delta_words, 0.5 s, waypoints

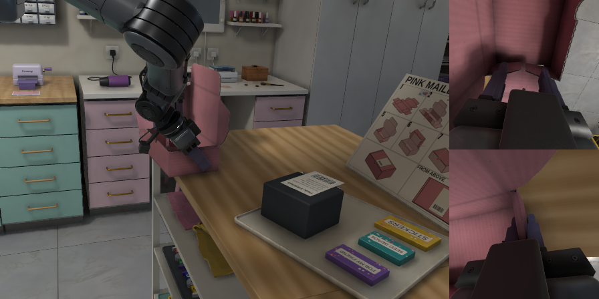R -34 389 990, 55 79 27, 42 1 -91, 15. L -146 342 1159, 7 99 -13, -94 2 -35, 57. Base. Camera 1276, 2 33 94, 100 -6 0

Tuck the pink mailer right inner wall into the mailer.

R left 1 down 9 near 2 tipaway 0 close 10 L left 4 up 14 away 3 tipleft 1 open 1 B500500500
